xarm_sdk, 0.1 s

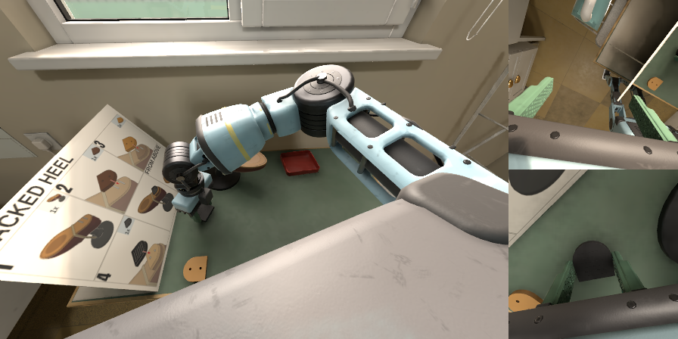R 421 28 940, 0 0 -100, 76 -65 0, 52. L 334 370 1243, 0 0 -100, 0 -100 0, 110. Base. Head -21 48. Camera 124 -28 1412, 63 -24 -74, -36 -93 0
right.set_servo_cartesian([420.6, 27.6, 939.9, -179.9, 0.0, 49.2])
right.set_gripper_position(402)
left.set_servo_cartesian([334.4, 369.9, 1243.1, 179.9, 0.1, 0.0])
left.set_gripper_position(850)
base.move(0.0, 0.0, 0.0)
head.move(-21.0, 47.9)

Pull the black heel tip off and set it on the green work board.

right.set_servo_cartesian([420.6, 27.6, 928.9, -179.9, 0.0, 49.2])
right.set_gripper_position(309)
left.set_servo_cartesian([334.3, 369.8, 1242.9, 179.9, 0.2, 0.0])
base.move(-0.1, 0.0, 0.0)
head.move(-20.9, 47.9)
